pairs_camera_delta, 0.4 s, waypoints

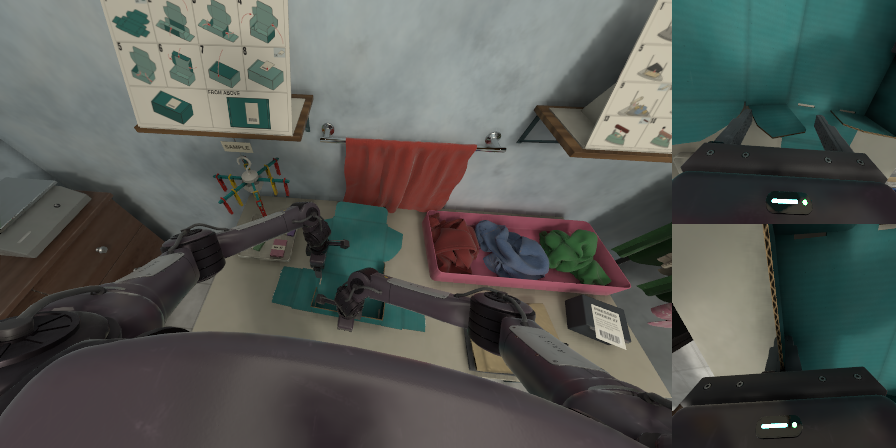R 35 329 787, -1 57 82, 18 -81 56, 3. L -56 147 847, 0 58 82, -11 81 -57, 91. Base. Head 10 55. Camera 849, 0 -57 -82

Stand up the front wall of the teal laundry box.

R: position x=+1 y=+6 z=+7 rotation rx=-0.2 ry=+0.2 rz=+0.0 grip=-3 | L: position x=-8 y=+22 z=-33 rotation rx=-0.4 ry=-0.3 rz=+0.3 grip=-1 | base forward=+0 left=+0 turn_left=+0.0 | head pan=-0.1 tilt=+0.0
